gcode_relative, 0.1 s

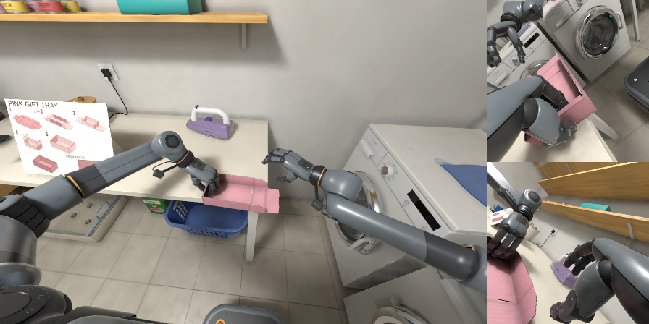R 547 -51 103, 38 58 -72, 39 60 70, 61, tips 17 8 124, 27 87 125, 6 84 124, -16 84 121. L 490 187 21, 1 0 -100, 7 100 0, 1, tips 17 -40 122, 24 -57 124, 6 -58 123, -14 -57 120. Base. Camera 129 9 536, 71 8 -69, 11 -99 0

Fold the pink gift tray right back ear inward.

T1 G91 G1 X8.6 Y7.7 Z-3.5 A0.5 B-0.4 C-0.9 S55.2
T1 M100 (thumb) 0.0 8.2 0.1
T1 M100 (index) -0.1 -3.8 0.6
T1 M100 (middle) 0.0 -2.2 0.0
T2 G91 G1 X0.0 Y0.0 Z0.0 A0.0 B0.0 C0.0 S0.0
T2 M100 (index) 0.0 -1.0 0.1
